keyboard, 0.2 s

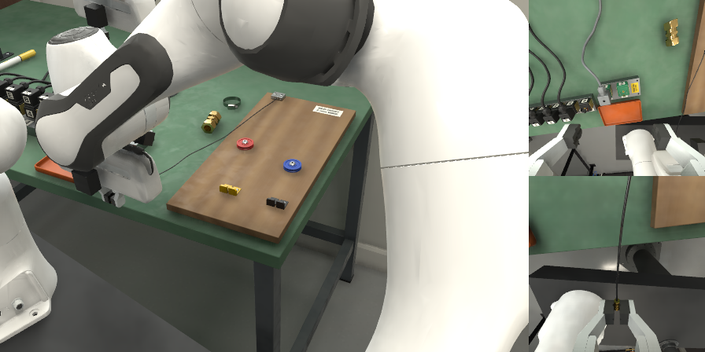R -258 566 681, 1 100 -1, 86 -1 -51, 6. L -291 427 997, 0 100 0, 81 0 -59, 80. Camera 635, -1 61 79, 100 1 0

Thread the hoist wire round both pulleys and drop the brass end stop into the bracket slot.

R> d29 f24 s19 q2 x5
